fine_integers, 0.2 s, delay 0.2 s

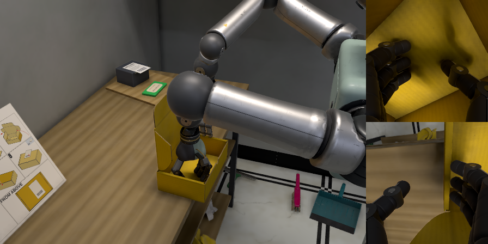R 503 -165 107, 0 -13 -99, 4 99 -13, 54, tips 0 -32 145, 23 38 150, 0 39 150, -23 39 149. L 502 16 20, -1 -1 -100, 71 71 -2, 39, tips 0 27 144, 23 -29 146, 0 -29 146, -23 -29 146. Base. Camera 201 864 799, 30 -79 -54, -94 -35 -2
50299,-16515,10741,-590,-31326,1984,5365,0,-3208,14532,2303,3831,14963,0,3928,14954,-2303,3891,14907,50187,1608,1982,-12003,-28961,271,3880,0,2742,14355,2303,-2869,14626,0,-2908,14629,-2303,-2888,14631,0,0,0

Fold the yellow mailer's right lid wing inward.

50340,-16491,10935,-591,-31347,2198,4437,0,-3179,14532,2303,3110,14720,0,3074,14708,-2303,3158,14704,50115,1772,909,-11972,-28929,251,4378,0,3088,14504,2303,-2965,14692,0,-2964,14690,-2303,-2945,14709,-9,8,0
